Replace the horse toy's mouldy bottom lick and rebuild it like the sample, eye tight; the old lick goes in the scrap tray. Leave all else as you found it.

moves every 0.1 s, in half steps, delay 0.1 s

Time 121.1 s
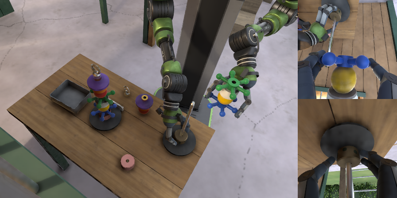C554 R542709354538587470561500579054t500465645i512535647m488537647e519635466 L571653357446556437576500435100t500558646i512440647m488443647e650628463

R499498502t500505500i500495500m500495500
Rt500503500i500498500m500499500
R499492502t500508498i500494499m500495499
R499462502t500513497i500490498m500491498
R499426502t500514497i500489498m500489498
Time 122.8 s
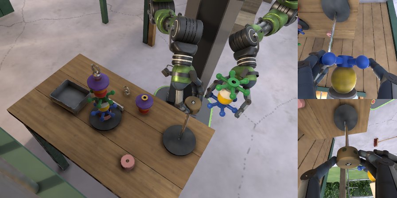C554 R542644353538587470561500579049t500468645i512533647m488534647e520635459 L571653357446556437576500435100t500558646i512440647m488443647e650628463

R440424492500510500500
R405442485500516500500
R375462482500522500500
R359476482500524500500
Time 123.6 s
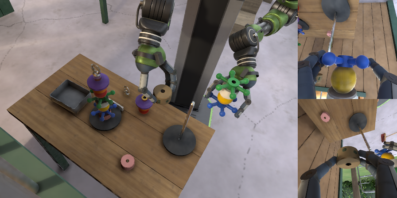C554 R509630348532587463576499565049t500468645i512533647m488534647e514633448 L571653357446556437576500435100t500558646i512440647m488442647e651628463

R353516500499532502500
R353520504499532502500
R353526511499534502500
R355532517500534500500
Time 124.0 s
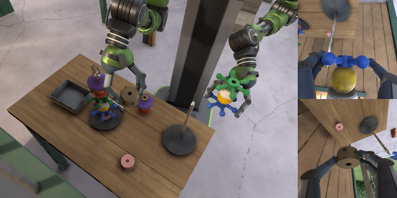C554 R485633348525587458586500551049t500468645i512533647m488534647e510632447 L571653357446556437576500435100t500558646i512440647m488442647e651628463

R359538526502536501500
R362544532502538501500
R369548541501540503500
R374554548499540502500
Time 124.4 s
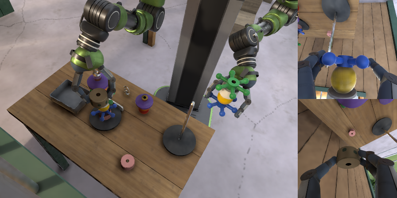C554 R462639351517588455594499533049t500468645i512533647m488534647e506632448 L571653357446556437576500435100t500558646i512440647m488442647e651628463

R380560558499542502500
R386566567499542502500
R397572577499542502500
R406576585501542503500
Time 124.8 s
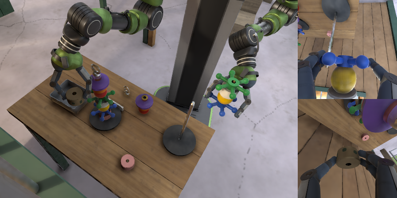C554 R442649360506587452599500511049t500468645i512533647m488534647e505633453 L571653357446556437576500435100t500558646i512440647m488442647e651628463

R418582592502542501500
R427584597502542501500
R438588601500540500500
R448590604499538502500
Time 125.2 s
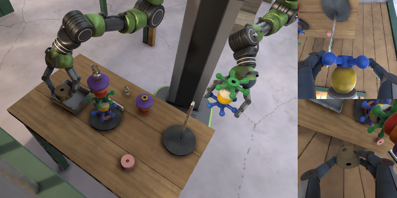C554 R428663374495588452599500488049t500468645i512533647m488534647e508634460 L571653357446556437576500435100t500558646i512440647m488442647e651628463

R460594608499536502500
R467598608501534503500
R477604606502532501500
R483608599502530501500
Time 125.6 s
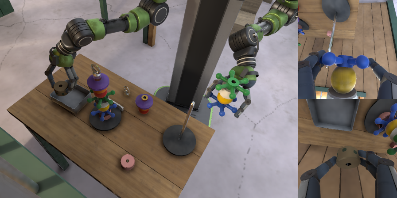C554 R420678391485587454595500469049t500468645i512533647m488534647e513635466 L571653357446556437576500435100t500558646i512440647m488442647e650628463

R491614585500524500500
R495616566500518500500
R499618543500512500500
R501612523
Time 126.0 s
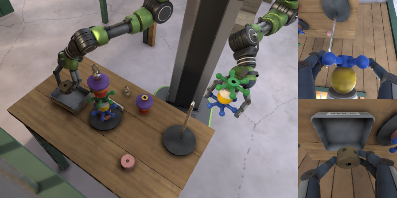C554 R418697404479587456590500457049t500468645i512533647m488534647e517635469 L571653357446556437576500435100t500558646i512440647m488442647e650628463

R502594508
R503570502
R503542502
hold
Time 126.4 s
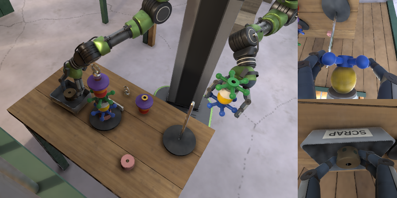C554 R418712406478588457589500455049t500468645i512533647m488534647e514635467 L571653357446556437576500435100t500558646i512440647m488442647e650628463

hold
hold
hold
hold
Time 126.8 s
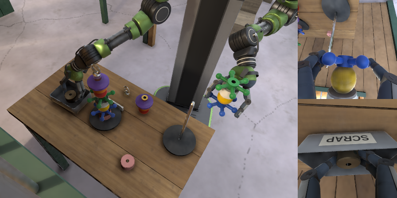C554 R418714406478588457589500455049t500468645i512533647m488534647e514635467 L571653357446556437576500435100t500558646i512440647m488442647e650628463

R500498500t500506499i500494499m500494499
Rt500501500i500499500m500500501
Rt500499500i500502500m500502500
R502492504t500498500i500503500m500503500
R506466510t500497500i500504500m500504500
R511438518t500493500i500506500m500505500
